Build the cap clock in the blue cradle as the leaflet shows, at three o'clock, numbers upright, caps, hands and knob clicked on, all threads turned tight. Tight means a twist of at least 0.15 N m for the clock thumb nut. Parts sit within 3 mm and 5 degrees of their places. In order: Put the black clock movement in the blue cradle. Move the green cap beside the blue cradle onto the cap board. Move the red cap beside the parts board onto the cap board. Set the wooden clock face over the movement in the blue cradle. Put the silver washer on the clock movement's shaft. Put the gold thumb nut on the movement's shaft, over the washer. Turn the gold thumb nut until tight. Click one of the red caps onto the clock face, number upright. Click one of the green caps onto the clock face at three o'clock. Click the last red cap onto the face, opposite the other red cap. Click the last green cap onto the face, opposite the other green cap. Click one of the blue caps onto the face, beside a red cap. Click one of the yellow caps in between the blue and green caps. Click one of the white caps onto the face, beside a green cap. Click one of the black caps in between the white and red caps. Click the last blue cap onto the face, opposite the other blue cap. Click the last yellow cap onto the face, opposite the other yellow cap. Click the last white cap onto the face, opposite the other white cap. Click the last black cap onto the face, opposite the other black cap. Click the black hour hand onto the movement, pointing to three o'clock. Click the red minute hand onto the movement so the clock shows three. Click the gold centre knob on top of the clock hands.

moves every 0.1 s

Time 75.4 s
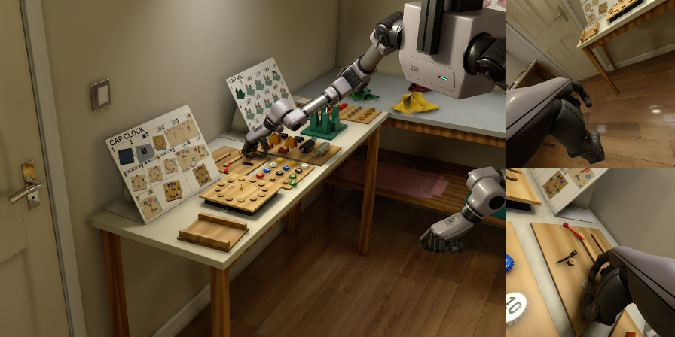C525 R504757823500600500400500499014t515526610i523566610m505543571r489540563l473537558e603679843 L637745631500600500600500502028t516483609i524424610m505457574r489460565l473462559e734680662

Rt500497499r500500503
Rl500500501
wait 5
R500499500
R499497500
R496496499
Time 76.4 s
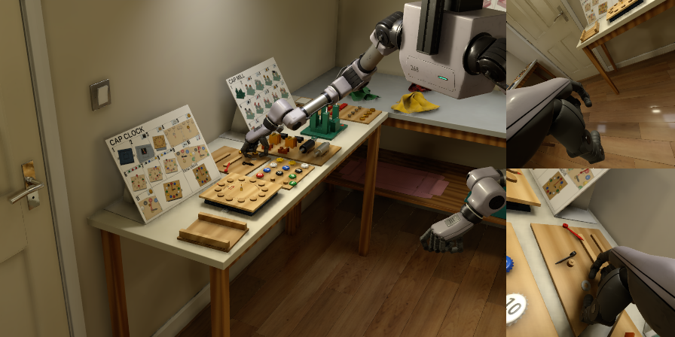C525 R504756823500600500400500499016t515525608i523568609m505543574r489540566l473538559e603679843 L637745631500600500600500502028t516483609i524424610m505457574r489460565l473462559e734680662

R494496498
R495497499
R498499500
hold
hold
hold
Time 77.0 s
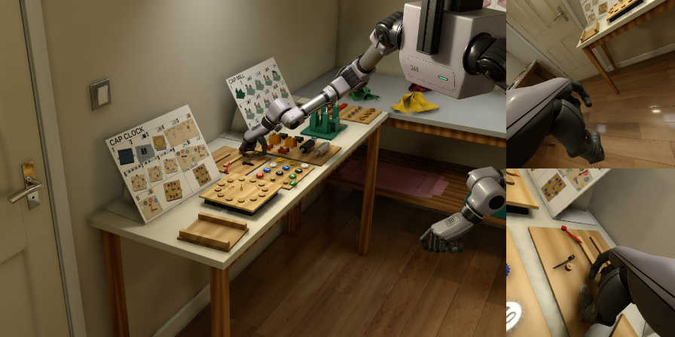C525 R502755822500600500400500499016t515525608i523568609m505543574r489540566l473538559e601679843 L637745631500600500600500502028t516483609i524424610m505457574r489460565l473462559e734680662

R500502499
R501504499
R501506499
R501506500
R500504499
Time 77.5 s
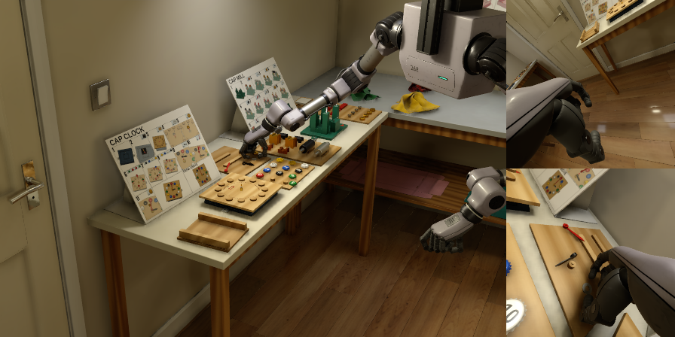C525 R503757822500600500400500499016t515525608i523568609m505543574r489540566l473538559e602680841 L637745631500600500600500502028t516483609i524424610m505457574r489460565l473462559e734680662

hold
hold
hold
R500501501
R500504501
R500504500
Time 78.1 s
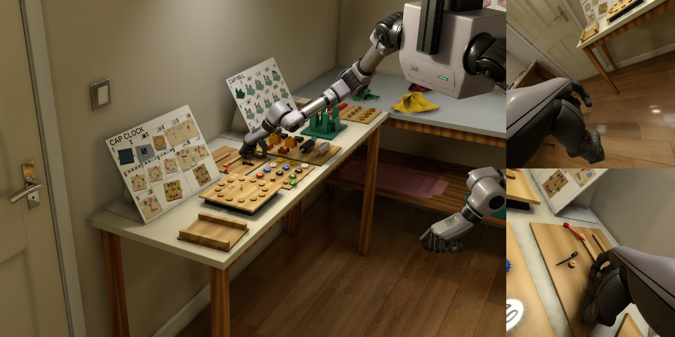C525 R503758822500600500400500499016t515525608i523568609m505543574r489540566l473538559e602681840 L637745632500600500600500502028t516483609i524424610m505457574r489460565l473462559e734680662

R500500500
hold
R500500500
hold
hold
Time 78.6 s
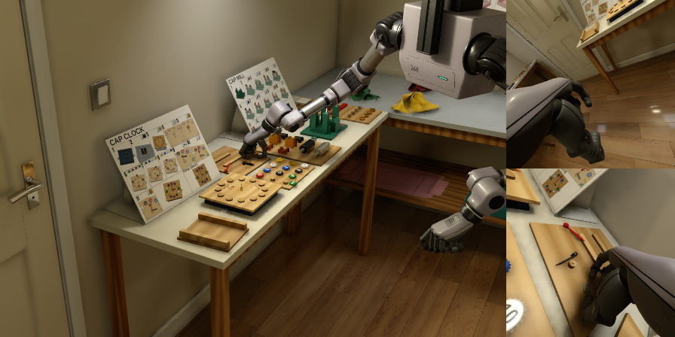C525 R503758822500600500400500499016t515524608i523568609m505543574r489540566l473538559e602681841 L637745631500600500600500502028t516483609i524424610m505457574r489460565l473462559e734680662

hold
Rt500502500i500498500
Rt500505500i499495500
R500501500
R500502500i499495500
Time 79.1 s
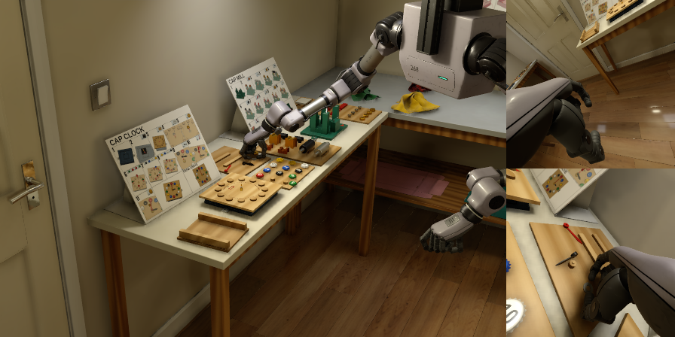C525 R503758822500600500400500499010t515528608i522564609m505543574r489540566l473538559e602681840 L637745631500600500600500502028t516483609i524424610m505457574r489460565l473462559e734680662

Ri499495500
hold
Rt500503500i499495500
Rt500504500i499495500
hold
Rt501501499i500499499
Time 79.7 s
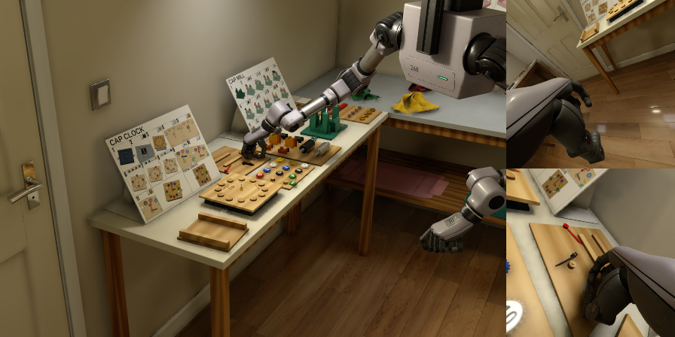C525 R502758822500600500400500499006t515529609i522558610m505543574r489540566l473538559e602681840 L637745632500600500600500502028t516483609i524424610m505457574r489460565l473462559e734680662

R501502500t501504498i500497497m500500497r500500498l500500498
Rr500500497
R501501500t501505499i500495498m500500497l500500497
Rm500500497r500500497
hold
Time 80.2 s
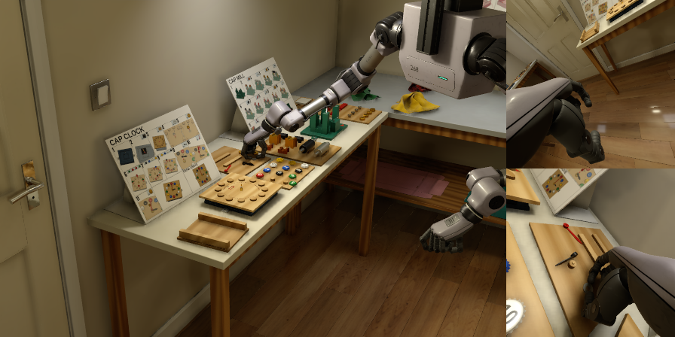C525 R502758822500600500400500499006t515530608i522558610m505543570r489540562l473538556e602681840 L637745632500600500600500502028t516483609i524424610m505457574r489460565l473462559e734680662

Rm500500497r500500497l500500498
hold
R500496498m500500497r500501497l500500498
R500482494
R498468485
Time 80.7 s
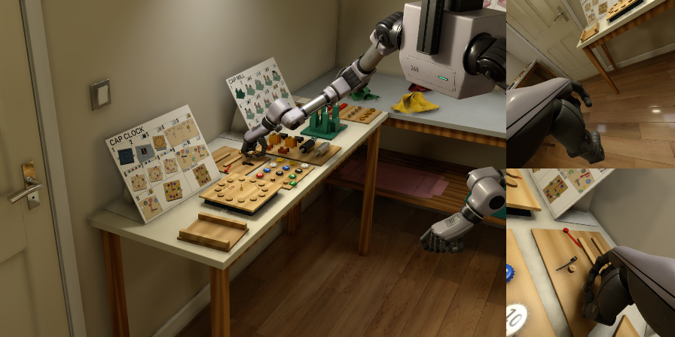C525 R503753820500600500400500499006t515529609i522558610m505543566r488541558l473538554e602679842 L637745631500600500600500502028t516483609i524424610m505457574r489460565l473462559e734680662

R495464468m500501498r500501499l500501499
R492470451
R491478441
R491484439
R491489438l500501499
